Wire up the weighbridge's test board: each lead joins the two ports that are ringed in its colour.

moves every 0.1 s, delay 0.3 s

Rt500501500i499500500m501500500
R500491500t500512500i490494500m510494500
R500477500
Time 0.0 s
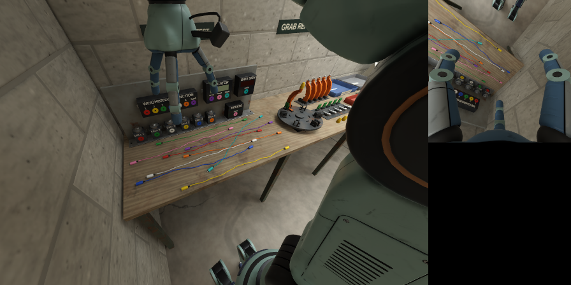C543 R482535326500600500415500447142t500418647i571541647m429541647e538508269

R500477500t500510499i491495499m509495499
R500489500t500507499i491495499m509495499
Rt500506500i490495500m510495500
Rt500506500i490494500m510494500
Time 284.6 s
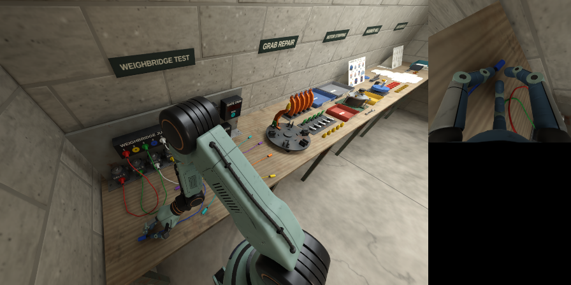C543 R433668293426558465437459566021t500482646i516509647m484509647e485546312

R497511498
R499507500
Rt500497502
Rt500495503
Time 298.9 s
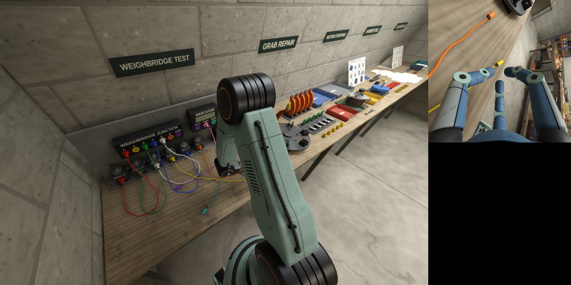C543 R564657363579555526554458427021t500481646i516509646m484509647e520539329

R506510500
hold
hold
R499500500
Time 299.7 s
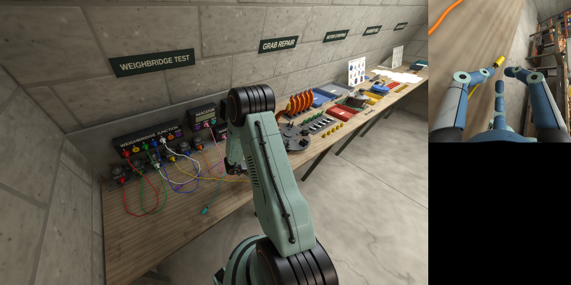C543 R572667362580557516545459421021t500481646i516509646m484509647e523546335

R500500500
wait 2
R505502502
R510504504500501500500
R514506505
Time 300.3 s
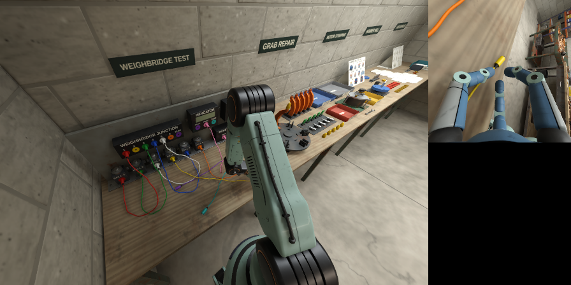C543 R572667363580557516545459421021t500481646i516509646m484509647e523546335

R514508505500501500500
R511510504
R507511502
R504510501
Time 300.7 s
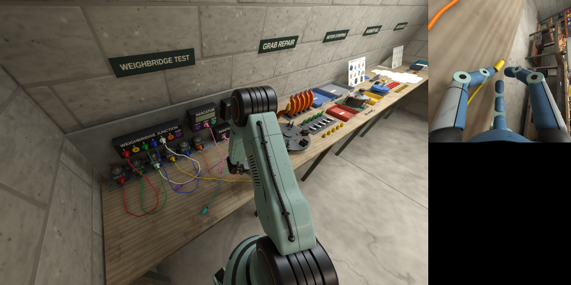C543 R577670364581557515544459420021t500481646i516509646m484509647e526548338

R502508501
R501506500t500499501
hold
R501504498499501501500t500496502m497498500
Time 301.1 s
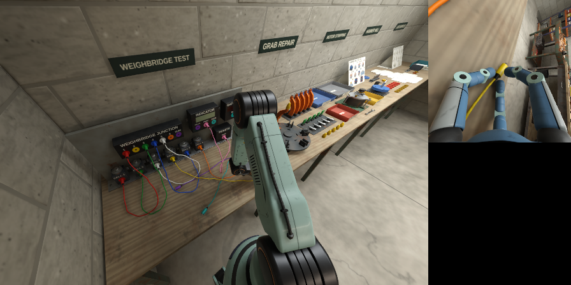C543 R579673366581557515544459420019t500484645i516509646m486511646e528551341

Rt500495503m496497500
Rt500494503
Rt500500503i496498500m500495501
Rt500501502m501497501
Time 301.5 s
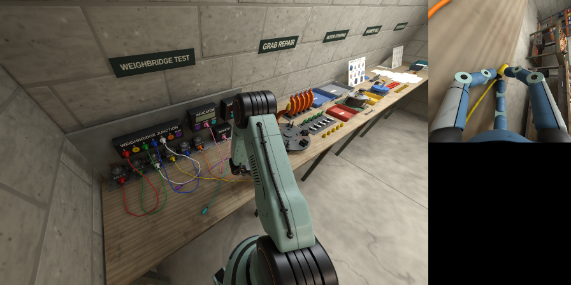C543 R579673366581557515544459420017t500485645i516509646m487511646e528552341

Rt500502501m502497501
R502504499t500503501i496498500m502496501
Rt500503501i496498500m502496500
Rt500497501i496498500m498499500
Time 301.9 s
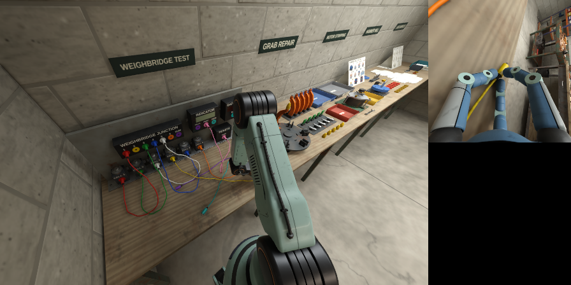C543 R579673365581557515544459420011t500488646i513507646m489509646e528552341

Ri496497500
Rt500501499i497498498m503496498
R501502499500500499500t500503500i496498497m504495498
R500502500501500496500
R499502500501500491500
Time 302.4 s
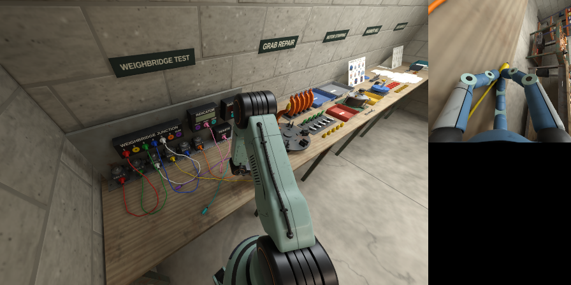C543 R579674365581557515544459420006t500490645i510506647m490508646e528552341

R499502499501500489500
R499501499502500489500
R500498499
R500495500
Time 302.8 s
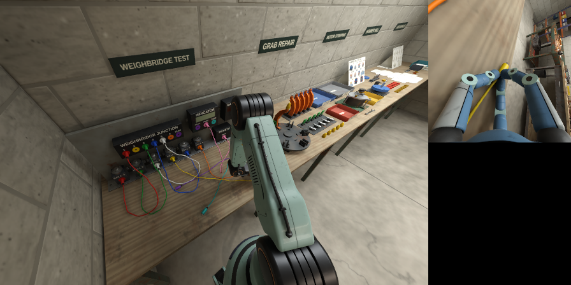C543 R579674365585550515540456419004t500491646i509505646m491508646e524557343

R500490500500500499500
R500485499
R500480500
R500478500
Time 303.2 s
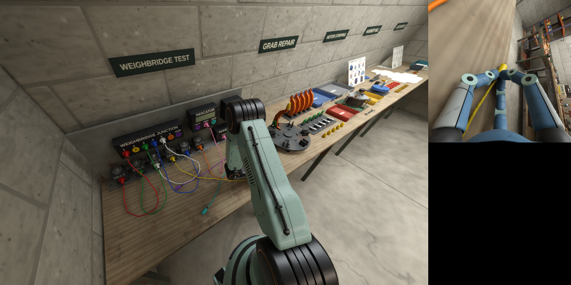C543 R579672365589543516537455419003t500490646i507504645m492508646e523559344

R500486500
hold
R500500500
hold
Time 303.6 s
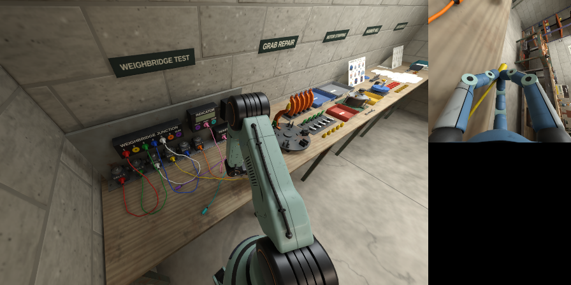C543 R578665365589543516537455419003t500490646i507504645m492508646e524552340

hold
hold
R501500500
hold
hold
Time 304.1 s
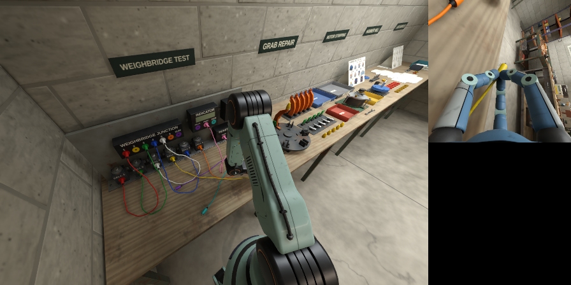C543 R578663365589542516536455419003t500490646i507504645m492508646e524551339

hold
R492496499500497500500
R483491499500494500500
R475487499500492500500
R471484498500491500500
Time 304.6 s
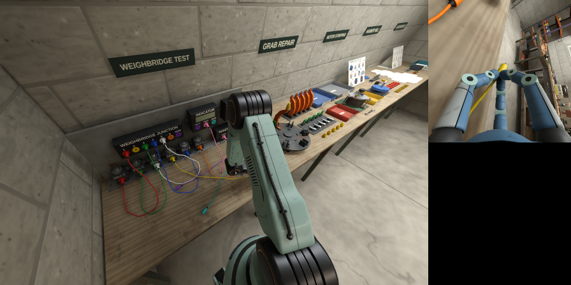C543 R578663365589542516537454419003t500490646i507504645m492508646e523550339

R465481498500489500500
R460479498500487500500
R456477498500486500500
R454477497500485500500
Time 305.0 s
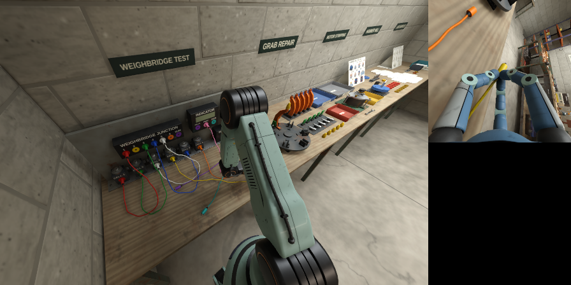C543 R569658365587542526545455423003t500490646i507504645m492508646e518545334

R452479495500484500500i498499499m503495498
R451481493500483500500t500504498m504495498
R450483491500483500500i497498499
R449486490500482500500
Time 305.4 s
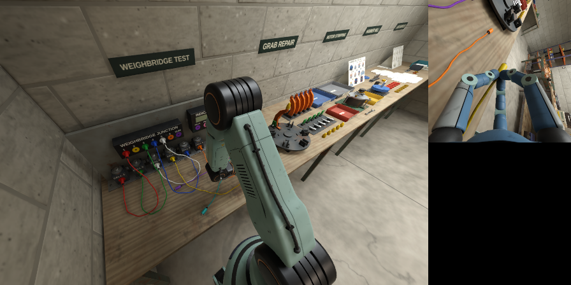C543 R547647364578543546563455436003t500490646i507504645m492508646e507534318

R450488489500482500500m504495497
R449488489500482500500t500505498
R449487489499483500500
R449487489499483500500
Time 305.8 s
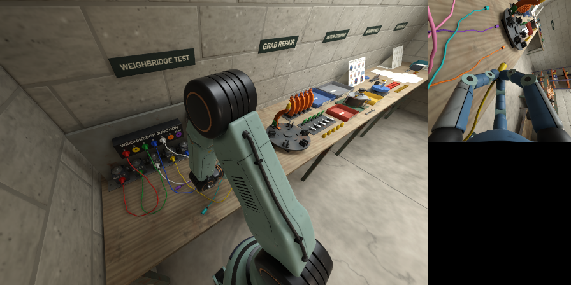C543 R525640361563542565577455455002t500490647i506503645m492507646e500528305

R450488489500482500500
R449489489500482500500
R450489488500482501500
R449490488500481501500t500504498m504495498
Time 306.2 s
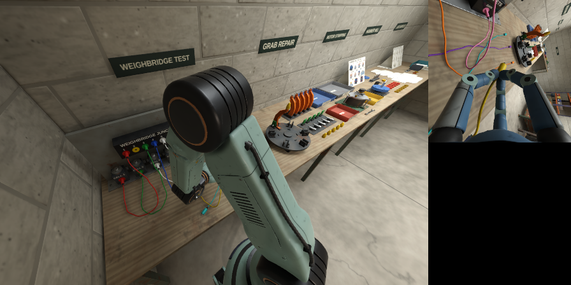C543 R505635357547543577585454474002t500491647i506503645m492507646e498525296

R450492487500482500500m504495497
R450493487500482500500t500505498
R449493486500482500500m505495497
R450493486500482500500
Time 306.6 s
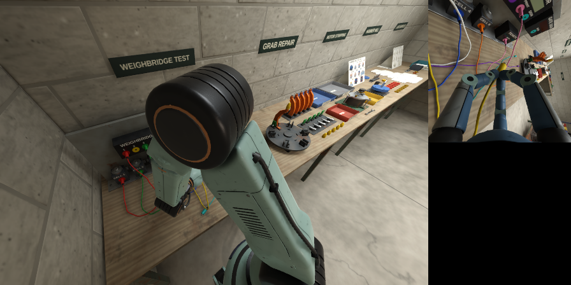C543 R483631352524543587589455498002t500491647i506503645m492507646e497522288

R450494486500481501500
R450494487500481501500
R450494489500481500500
R450494492499481500500
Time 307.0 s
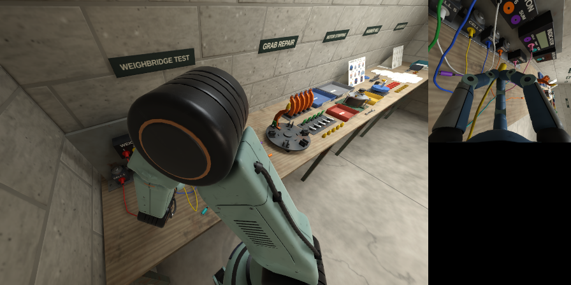C543 R457627345498543590586454524002t500491647i506503645m492507646e495522281

R453495501499481500500
R456496510500481500500
R463499517500483501500
R469500522500486501500
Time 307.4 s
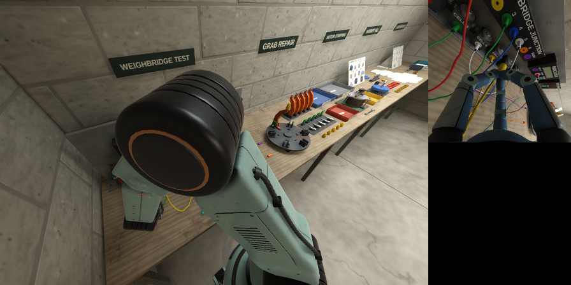C543 R435625340473543586576455547002t500491647i506503645m492507646e494522280

R475502524500490500500
R481503523500493500500
R487504519
R492503514
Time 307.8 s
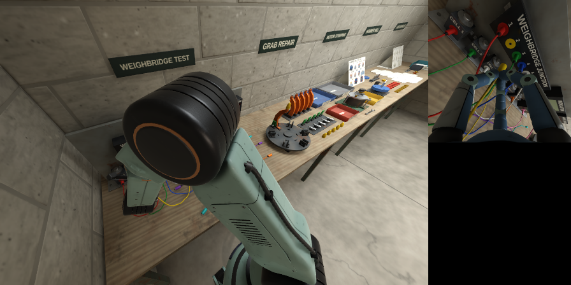C543 R418624347455543578564455562002t500491647i506503645m492507646e492525286

R496502508t500504498i499500500m503495498
hold
hold
Ri499499499
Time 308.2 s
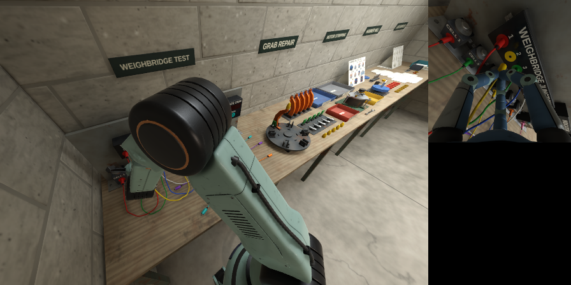C543 R413626354451543576561455565002t500491647i506503645m492507646e491527289

R500500501
R498500505
R496500509
R495500511500501500500
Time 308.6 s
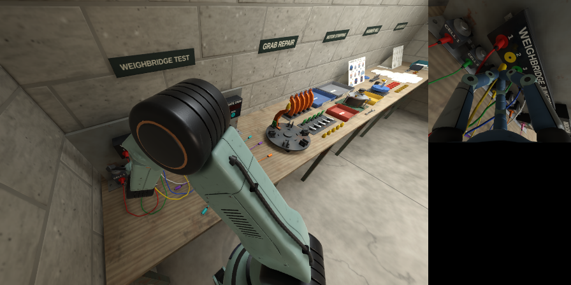C543 R413626355451543576561455565002t500491647i506504645m492507646e490527290

R494500513500502500500
R494500511
R495500509
R496500508
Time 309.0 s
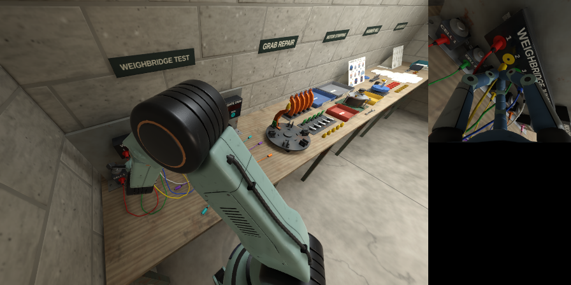C543 R411626358452543576561455565002t500491647i506503645m492507646e490528291

R496499507
R497500504
R498500503
hold
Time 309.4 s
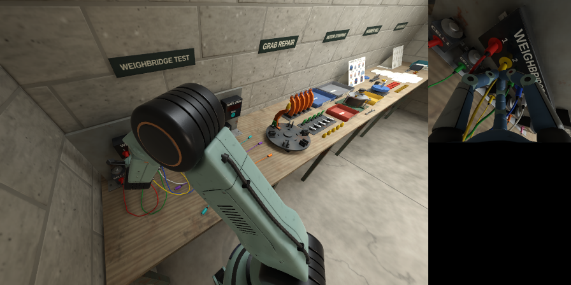C543 R409626362453543577562455564002t500491647i506503645m492507646e488530293

Ri498499500
Rt500505498i498499499m506495497
Ri497499499
Rt500506497i497498498m507495496
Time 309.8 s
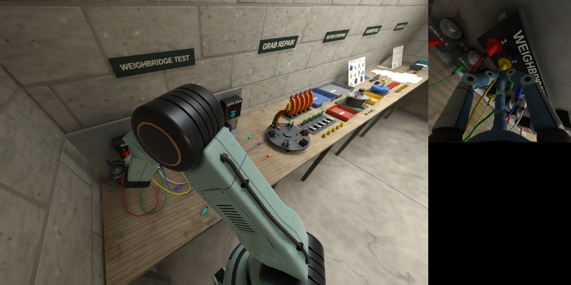C543 R408626363453544577562455564002t500490647i506503645m491507647e488530293

R499501503505500503500t500507496i495497497m509494495
R498502504510500507500t500508496
R497503504513500508500
R497502504514500509500
R496502505515500509500t500506497i498498499m508494496
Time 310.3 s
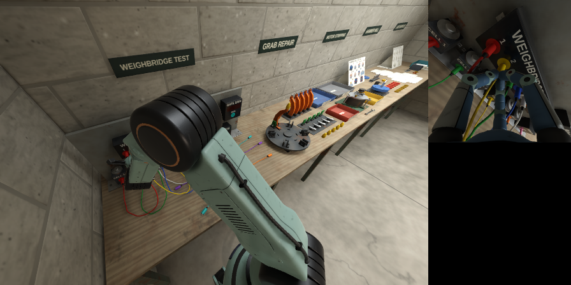C543 R409626363452539578563454562001t500491647i505503644m491506647e487531294

R495502506515500509500
R494501508510500506500t500506497i497497498m510493495
R492500511505500503500
R491500513
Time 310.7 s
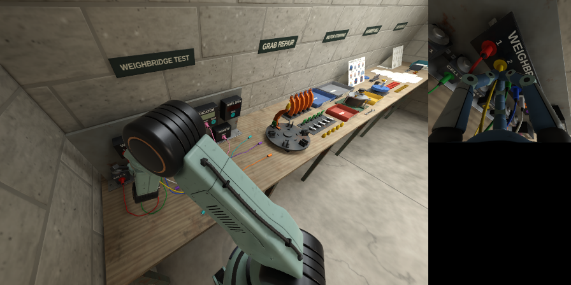C543 R408626364448514584570450551001t500492646i504503644m490507647e478541297

R491499514
R491500515
Ri498498499m508493496
R494500511
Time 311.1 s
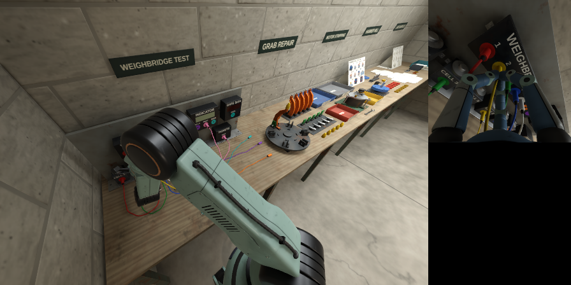C542 R407626365448510585571450549001t500492645i504503644m490508647e477543298

R497500507
R499500504
R500500502
R501501501i497497498m509493495
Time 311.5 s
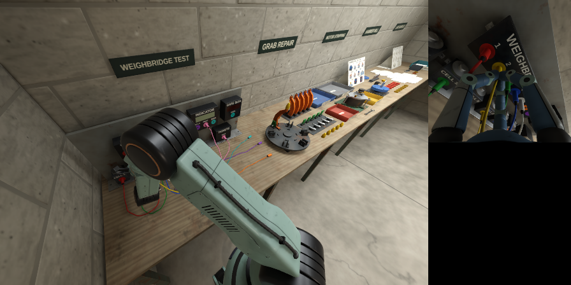C543 R407626365448510585571450549002t500491646i504503644m490508647e477543298

R502501499
hold
Ri498498498m508494495
Ri497498498m509493495
